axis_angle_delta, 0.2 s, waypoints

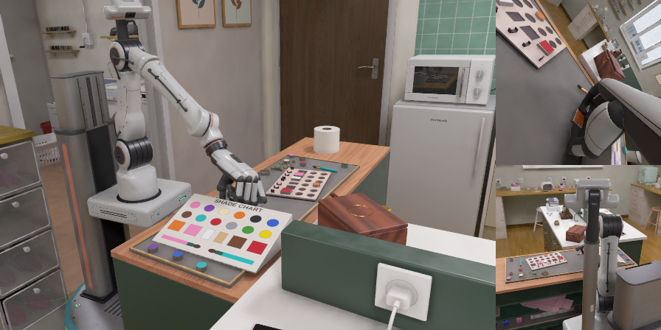R 586 -165 8, 1 -29 -96, 100 1 0, 22, tips 24 36 154, 24 97 157, 9 62 105, -14 57 94, -30 55 85. Base. Camera 1099 -1121 535, -42 85 -33, 90 43 -4

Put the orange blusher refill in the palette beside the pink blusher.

position: 0.0 0.0 -0.3; rotation: -0.15 -0.99 0.08 0.1; gripper: 1.6; thumb: 0.0 0.4 0.0; index: 0.0 -0.5 0.0; middle: 0.0 0.0 0.0; ring: 0.0 0.0 0.0; little: 0.0 0.0 0.0
